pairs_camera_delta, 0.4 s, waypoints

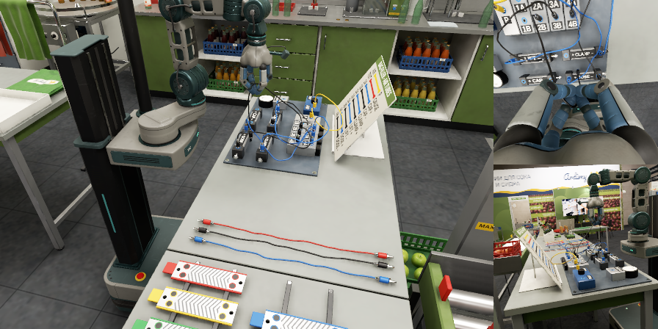R 32 -261 1202, 0 80 59, -90 26 -35, 2, tips 0 -11 156, 11 0 155, 0 10 155, -10 0 156. Base. Camera 1584, -1 -81 -59

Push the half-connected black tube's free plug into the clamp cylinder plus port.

position x=+0 y=-5 z=-4 rotation rx=+0.0 ry=+0.3 rz=+0.3 grip=-2 thumb thumb_x=+0 thumb_y=+7 thumb_z=-3 index index_x=-10 index_y=+0 index_z=-6 middle middle_x=+0 middle_y=-12 middle_z=-6 ring ring_x=+11 ring_y=+0 ring_z=-6 | base forward=+0 left=+0 turn_left=+0.0
